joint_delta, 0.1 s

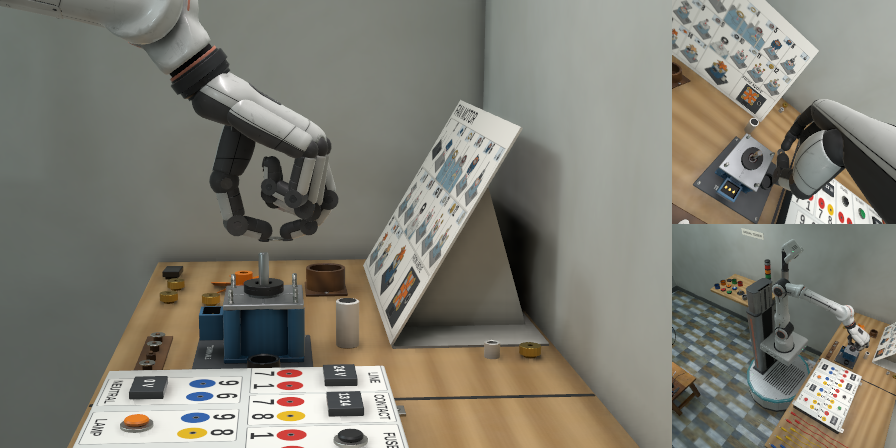R joints -10 -10 111 -13 50 -13, 565 107 146, -1 0 -100, 99 16 -1, 0, tips 25 51 155, 26 80 157, 9 63 91, -14 61 82, -31 58 74. Torso joints 302. Base. Camera 672 -1046 390, -4 98 -19, 100 4 0

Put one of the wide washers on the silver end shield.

R532538501616460347500t501503498i501496498m500500501r500500500l501500500 B500500500
